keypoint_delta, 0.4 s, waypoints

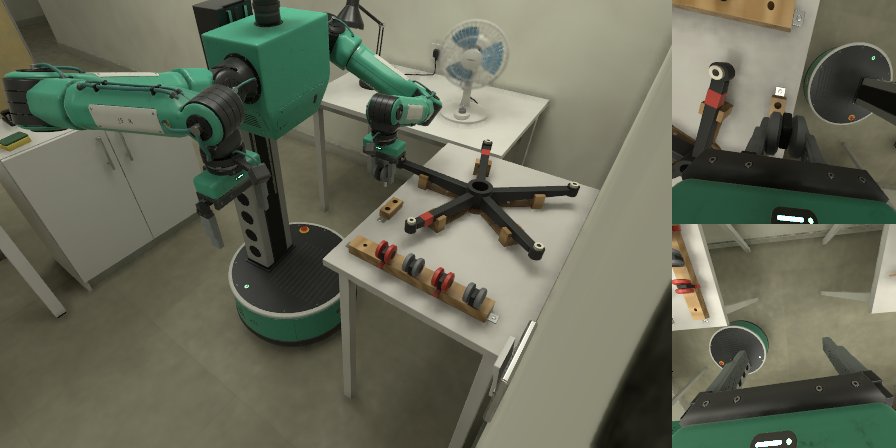R -190 476 557, 0 100 0, -54 0 -84, 110. L 112 672 969, 2 100 1, -79 1 61, 40. Base. Camera 820, -2 66 75, 100 4 0

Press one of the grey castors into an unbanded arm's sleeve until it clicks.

R500500500 L556507654505499490488499503 B500500500
